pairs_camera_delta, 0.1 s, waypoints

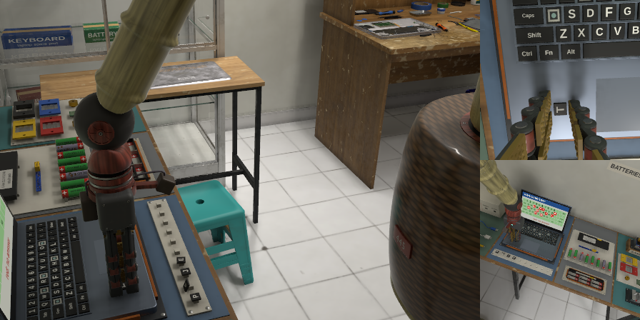R -191 190 900, -1 88 47, -32 -45 83, 20. Base. Camera 628, 1 -88 -47

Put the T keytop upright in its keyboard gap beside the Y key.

position x=+0 y=+0 z=+0 rotation rx=+0.0 ry=+0.7 rz=+0.3 grip=-11 | base forward=+0 left=+0 turn_left=+0.0
